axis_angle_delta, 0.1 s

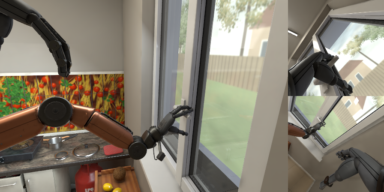R 364 -12 1771, 0 0 -100, 100 0 0, 81, tips 13 -10 103, 18 89 104, 3 90 105, -11 90 102. L 782 230 1541, 100 -1 -10, -10 -1 -100, 81, tips 13 10 103, 18 -89 104, 3 -90 105, -11 -91 102. Camera 465 -295 1800, 25 93 -26, 97 -26 2

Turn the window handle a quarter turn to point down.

right position: -0.1 0.0 0.0
left position: -0.1 -0.3 -1.5; rotation: 0.84 -0.55 0.00 1.8; thumb: 0.0 0.0 0.0; index: 0.0 0.0 0.0; middle: 0.0 0.0 0.0; ring: 0.0 0.0 0.0
